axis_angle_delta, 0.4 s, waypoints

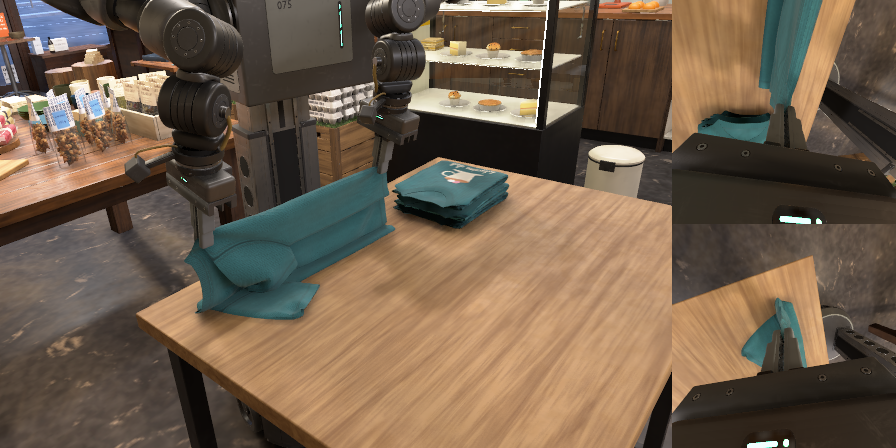R 518 -437 142, -18 -5 -98, -96 -19 18, 4. L 442 -47 139, -21 -6 -98, -96 -19 22, 3. Camera 1255 -646 509, -77 46 -44, 54 84 -6

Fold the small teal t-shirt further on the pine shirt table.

right position: 2.0 0.5 -2.4; rotation: -0.39 -0.55 0.74 0.1; gripper: 0.0
left position: 2.3 0.5 -2.5; rotation: -0.20 0.98 -0.02 2.1; gripper: 0.0
